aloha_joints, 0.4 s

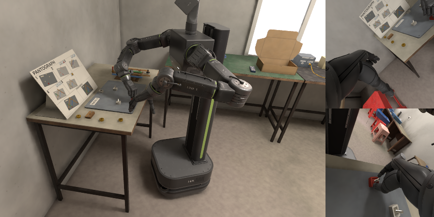R joints 69 37 -93 105 103 -59 -62, 379 -38 34, 0 -1 -100, -51 86 -1, 10, tips 12 25 104, 12 59 105, 5 37 62, -8 34 54, -18 33 50. L joints 128 103 -121 124 91 -63 -8, 398 372 193, 0 0 -100, -87 50 0, 81, tips 13 10 103, 18 -89 104, 3 -90 105, -11 -90 102, -24 -88 86. Torso joints 665. Base. Camera 560 1164 699, -26 -81 -52, -96 27 6
[2.226, 1.806, -2.107, 2.166, 1.596, -1.095, -0.140, 1.00, 0.013, 0.010, 0.103, 0.018, -0.089, 0.104, 0.003, -0.090, 0.105, -0.011, -0.090, 0.102, -0.024, -0.088, 0.086, 1.213, 0.652, -1.616, 1.836, 1.792, -1.036, -1.088, 0.12, 0.012, 0.025, 0.104, 0.012, 0.059, 0.105, 0.005, 0.037, 0.062, -0.008, 0.034, 0.054, -0.018, 0.033, 0.050, 0.665, 0.000, 0.000, 0.000]

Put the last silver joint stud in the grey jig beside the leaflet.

[2.227, 1.807, -2.105, 2.168, 1.596, -1.097, -0.140, 1.00, 0.013, 0.010, 0.103, 0.018, -0.089, 0.104, 0.003, -0.090, 0.105, -0.011, -0.090, 0.102, -0.024, -0.088, 0.086, 1.276, 0.709, -1.615, 1.923, 1.791, -0.997, -0.957, 0.13, 0.012, 0.024, 0.104, 0.012, 0.056, 0.105, 0.005, 0.037, 0.062, -0.008, 0.033, 0.055, -0.017, 0.033, 0.050, 0.664, 0.000, 0.000, 0.000]
